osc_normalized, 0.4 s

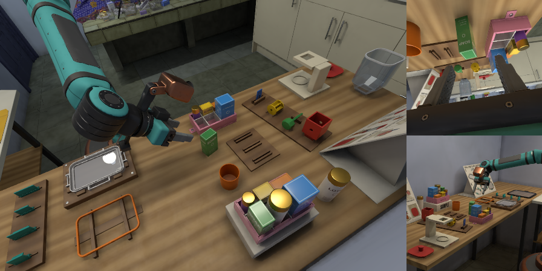R 620 199 948, -11 68 -72, -99 -16 0, 61. Camera 1004 114 1361, -61 24 -76, 46 88 -10

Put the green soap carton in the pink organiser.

[0.038, 0.045, -0.113, 0.003, -0.001, 0.037, -0.11]
